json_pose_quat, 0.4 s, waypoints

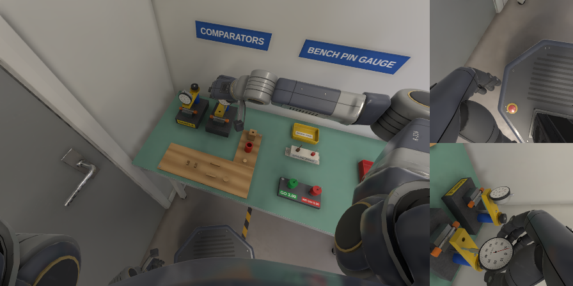R 576 -80 1056, 56 -25 -79, 40 92 0, 49, tips 16 16 124, 22 81 125, 4 79 125, -12 74 122, -28 76 109. L 37 211 596, -38 -56 -74, -59 -47 66, 96, tips 15 12 123, 21 -106 124, 4 -106 125, -13 -107 122, -28 -104 102. Base. Head -4 58. Camera 101 -5 1513, 53 -4 -85, -7 -100 0
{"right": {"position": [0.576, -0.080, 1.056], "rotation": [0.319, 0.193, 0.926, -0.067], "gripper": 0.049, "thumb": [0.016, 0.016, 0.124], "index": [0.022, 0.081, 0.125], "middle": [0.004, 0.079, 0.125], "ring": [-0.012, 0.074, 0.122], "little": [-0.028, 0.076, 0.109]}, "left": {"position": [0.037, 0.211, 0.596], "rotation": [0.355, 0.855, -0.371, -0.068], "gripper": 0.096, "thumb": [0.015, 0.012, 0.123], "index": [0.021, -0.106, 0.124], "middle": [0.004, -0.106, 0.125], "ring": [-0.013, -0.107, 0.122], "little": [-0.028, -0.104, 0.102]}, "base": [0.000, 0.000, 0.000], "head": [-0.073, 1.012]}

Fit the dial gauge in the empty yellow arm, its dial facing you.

{"right": {"position": [0.586, -0.061, 1.056], "rotation": [0.321, 0.193, 0.925, -0.065], "gripper": 0.035, "thumb": [0.016, 0.037, 0.120], "index": [0.021, 0.067, 0.123], "middle": [0.004, 0.072, 0.123], "little": [-0.027, 0.076, 0.109]}, "head": [-0.073, 1.011]}
